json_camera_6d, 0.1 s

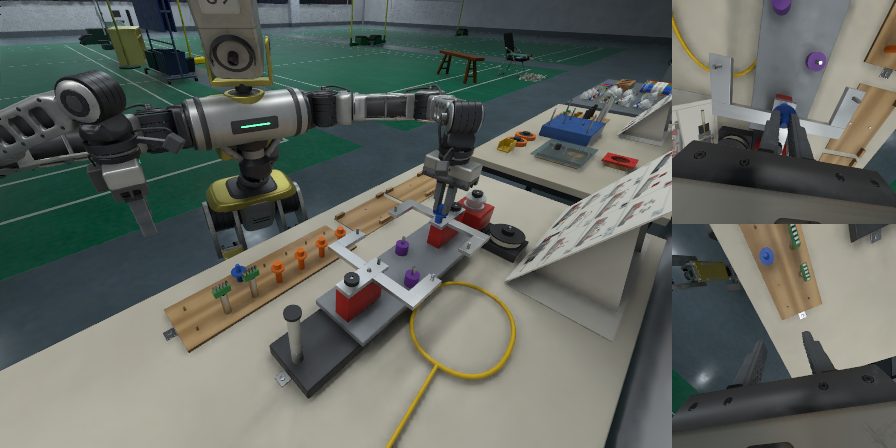R -338 -7 544, 0 81 58, 54 49 -68, 50. L 251 -41 721, 0 81 59, -68 -43 59, 13. Base. Camera 559, 1 -81 -58
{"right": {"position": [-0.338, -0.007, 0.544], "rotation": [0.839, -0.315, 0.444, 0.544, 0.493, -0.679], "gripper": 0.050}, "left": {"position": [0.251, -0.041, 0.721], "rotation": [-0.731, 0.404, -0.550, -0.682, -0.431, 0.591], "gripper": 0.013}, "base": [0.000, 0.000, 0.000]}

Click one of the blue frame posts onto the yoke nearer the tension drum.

{"right": {"position": [-0.337, -0.006, 0.543], "rotation": [0.839, -0.314, 0.444, 0.544, 0.494, -0.678], "gripper": 0.050}, "left": {"position": [0.251, -0.042, 0.720], "rotation": [-0.732, 0.404, -0.548, -0.681, -0.438, 0.586], "gripper": 0.000}, "base": [0.000, 0.000, 0.000]}
